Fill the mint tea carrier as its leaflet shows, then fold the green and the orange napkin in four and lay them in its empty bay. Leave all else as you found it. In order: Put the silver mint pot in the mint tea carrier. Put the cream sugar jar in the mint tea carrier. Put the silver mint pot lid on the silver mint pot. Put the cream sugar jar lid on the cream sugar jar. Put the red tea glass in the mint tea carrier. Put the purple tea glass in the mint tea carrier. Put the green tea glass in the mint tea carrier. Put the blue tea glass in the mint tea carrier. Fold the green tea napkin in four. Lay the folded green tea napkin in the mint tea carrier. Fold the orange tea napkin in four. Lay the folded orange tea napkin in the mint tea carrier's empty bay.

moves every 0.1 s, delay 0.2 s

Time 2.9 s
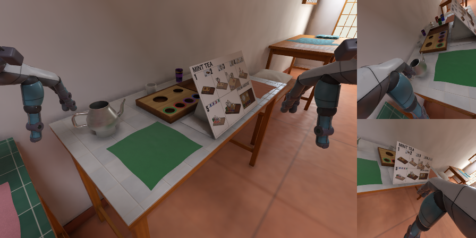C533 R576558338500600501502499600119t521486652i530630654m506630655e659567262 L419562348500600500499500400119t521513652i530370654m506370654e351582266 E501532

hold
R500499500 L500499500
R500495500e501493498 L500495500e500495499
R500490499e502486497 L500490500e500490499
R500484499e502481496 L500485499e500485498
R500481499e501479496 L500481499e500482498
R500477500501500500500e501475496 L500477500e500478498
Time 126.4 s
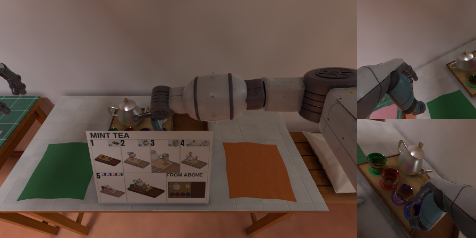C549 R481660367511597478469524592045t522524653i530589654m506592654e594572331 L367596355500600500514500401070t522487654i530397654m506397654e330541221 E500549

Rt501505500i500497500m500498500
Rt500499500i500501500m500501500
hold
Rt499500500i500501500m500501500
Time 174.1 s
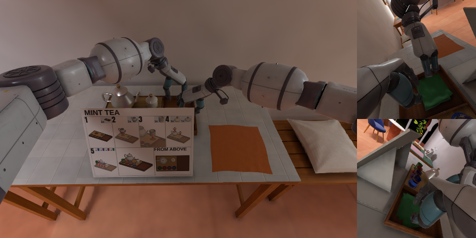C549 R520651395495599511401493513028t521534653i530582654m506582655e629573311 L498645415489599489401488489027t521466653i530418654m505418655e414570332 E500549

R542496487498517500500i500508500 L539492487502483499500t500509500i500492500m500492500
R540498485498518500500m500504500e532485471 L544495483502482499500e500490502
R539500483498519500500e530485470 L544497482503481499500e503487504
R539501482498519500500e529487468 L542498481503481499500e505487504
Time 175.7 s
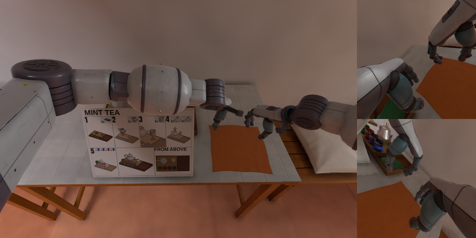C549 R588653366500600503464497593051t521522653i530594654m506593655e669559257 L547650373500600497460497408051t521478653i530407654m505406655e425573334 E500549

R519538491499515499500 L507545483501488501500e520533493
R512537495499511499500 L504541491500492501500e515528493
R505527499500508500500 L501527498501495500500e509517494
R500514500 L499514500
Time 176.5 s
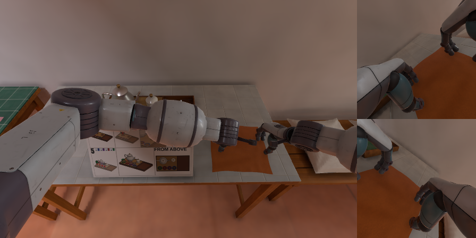C549 R598671361500600500493500600051t521522653i530594654m506593655e668565256 L551671365501600500483500401051t521478653i530407654m505406655e434588331 E500549

hold
R499500500 L499501501
R494504500500501500500 L498505501
R489510501 L496509501500501500500
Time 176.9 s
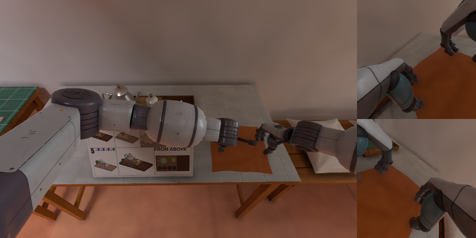C549 R598671361500600500493500600051t521522653i530594654m506593655e668566256 L551671365500600500483500402051t521478653i530407654m505406655e434588331 E500549

R491513501 L497512501
R497511501 L499511501
R500508500 L500508500
R500506499 L500505500
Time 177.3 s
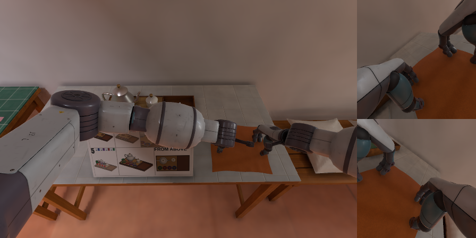C549 R595675361500600500494500600051t521522653i530594654m506593655e667569258 L550675365500600500482500402051t521478653i530407654m505406655e433590330 E500549

R500506499 L500504500
L500505500
R500505499499501499500t501500501m500501500
Rt501502500i500499500m500499500 Lt500497500i500501500m500501500
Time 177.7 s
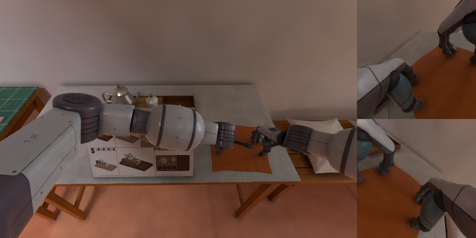C549 R595676362500600501494499600051t521522653i530594654m506593654e666570260 L550677366500600500482500402051t521478653i530407654m505407654e434591330 E500549

Rt501505500i500496500m500495500 Lt500493500i500504500m500504500
hold
Rm500495500 L500504501m500504500
R501505500t501504500i500496500m500495500 L500503502500500501500i500504500m500504500
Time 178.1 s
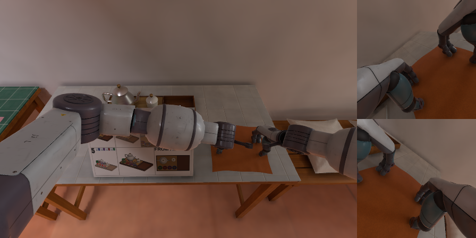C549 R595676362501600500494500600048t521524653i530594654m506591654e666570260 L550677366501600500482500402048t521476653i530408654m505409654e434591330 E500549

R501504500i500496500m500495500 Lt501495499i500504500m500504500
Rt500504500m500495500 L500503501t501495500i500504500m500504500
Rt500504500i500496500m500495500 L499503500499500500500i500504500m500504500
Rt500504500i500495500m500495500 Lt500497500i500504500m500504500
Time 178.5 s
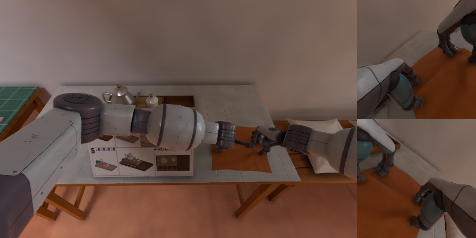C549 R595676362500600500494500600041t521527653i530593654m506585654e666570259 L550676366500600500482500402038t521471653i530411654m506414654e434591330 E500549

R501505499500500500500t500504500m500495500 Lt500496500i500505500m500504500
Rt500504500i500495500m500495500 L500504499t500496500i500505500m500504500
Rt500504500i500495500m500495500 L500504499500500501500t500496500i500506500m500504500
Rt500504500i500495500m500495500 Lt500496500i500506500m500504501
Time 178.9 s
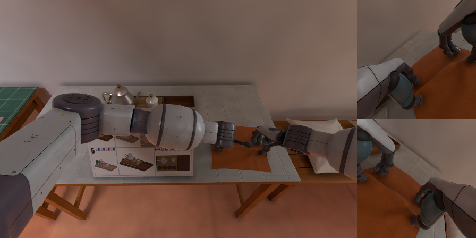C549 R595676362500600501494499600033t521530653i530589655m506578654e666570259 L550676366501600500482500402031t521467653i530412655m506419654e434591330 E500549

Rt500505500i500494500m500495500 Lt500496500i500507499m500504500
R500505499t500505500i500494500m500495500 L500505500t500496500i500508499m500505500
Rt500505500i500494500m500495500 L500505499499500500500t500496500i500508499m500505500
Rt500505500i500493500m500495500 L500504500t500496500i500506500m500505500
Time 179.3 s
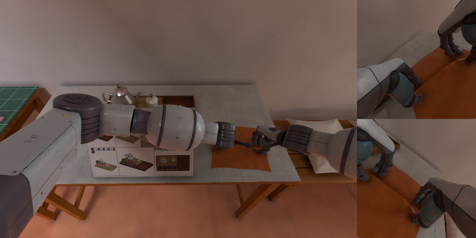C549 R595676362500600501494499600024t521534653i530585655m506572655e666570259 L550676366500600501482501402023t522462653i530415655m506424655e434591330 E500549

Rt500505500i500493500m500495500 Lt500496500i500505500m500505500
R501505499499500499500t501506500i500492499m500495500 Lt500496500i500505500m500505500
Rt500505500i500491499m500494500 Lt500495500i500506500m500505500
Rt500505500i500491499m500495500 Lt500495500i500506500m500505500
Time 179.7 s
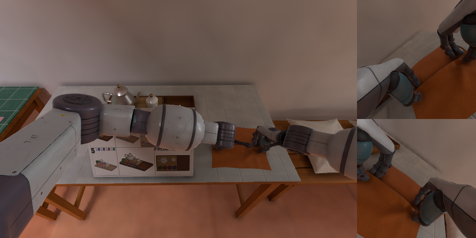C549 R595676362500600501495499600013t521540653i530581656m506566655e666570259 L550676366501600500482500402012t521459653i530423655m506430655e434591330 E500549

R500506499500500500500t500505500i500494500 Lt500494500i500506500m500505500
Rt500505500i500494500 Lt500494500i500507500m500505500
Rt500506500i500494500 Lt500494500i500508500m500504500
R501505501t501507499i500493499 L500505500t500494500i499509499
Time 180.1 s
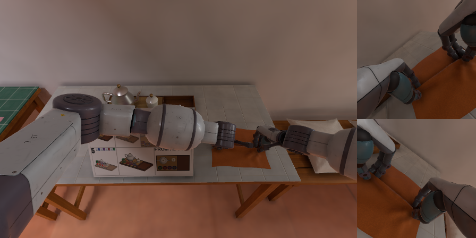C549 R595676362501600501495499600001t521544654i530571655m506561655e666570259 L550676366501600500482500402001t521454654i530428656m506436655e434591330 E500549

R501505500500501499500t501509499i500493499 Lt500492499i499509498
Rt501510499i500494499 Lt501491497i499509497m501504498
Lt501486495i500512496m501506497
Rt501509497i499496498m500498499 Lt502481493i499515494m501507496
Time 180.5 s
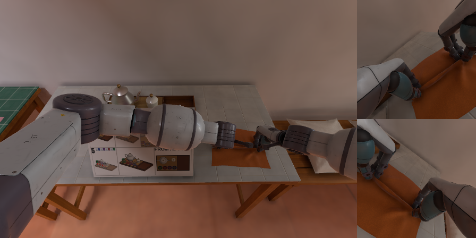C549 R595676362501600501496499600000t521548654i530565655m506561655e666570259 L550676366501600500482500402000t521451655i530433656m505437656e434591330 E500549

R501506500499500500500t501514495i499491497m501496498
Rt502518493i499488496m501495497 L500504500
hold
R501504500
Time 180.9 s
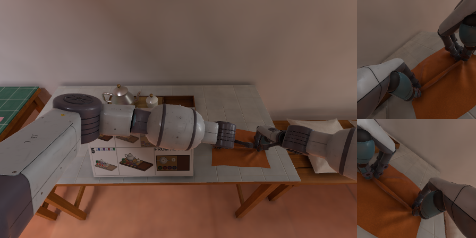C549 R595676362501600500496500600000t521552653i530563655m506559654e666570260 L550676366501600500482500402000t521451654i530433656m506437655e434591330 E500549

L499505500
R501505500
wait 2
R501501500 L500501500
R501497500 L500497500
